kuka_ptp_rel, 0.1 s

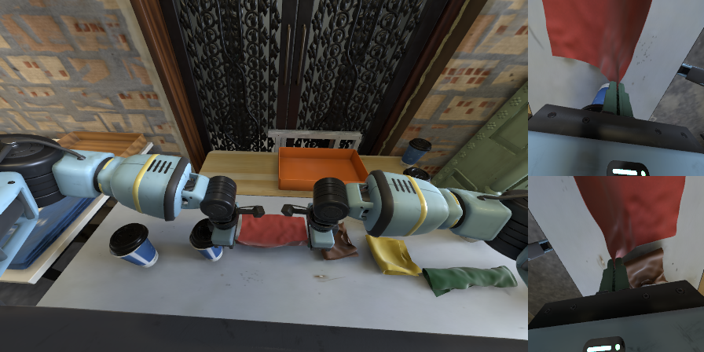R joints 95 35 -94 115 74 -84 -8, 397 -123 123, 0 0 -100, 100 -1 0, 2. L joints 109 31 -111 115 80 -71 -4, 391 113 120, -1 0 -100, -100 1 1, 2. Torso joints 461. Base. Head 3 45. Camera 161 4 630, 71 4 -71, 5 -100 0

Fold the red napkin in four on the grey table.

R: GRIP(0.0)
L: GRIP(4.7)
